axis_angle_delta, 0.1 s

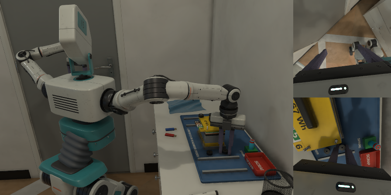R 153 -691 24, 0 0 -100, 16 -99 0, 24. L 334 338 157, 0 0 -100, 0 -100 0, 128. Base. Camera -716 -867 610, 79 50 -37, 52 -85 -6

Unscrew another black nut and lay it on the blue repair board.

right position: 0.0 0.0 -0.3; rotation: 0.14 0.09 -0.99 0.1; gripper: 3.4
left position: 0.0 0.0 0.0
base: 0.0 0.0 0.0
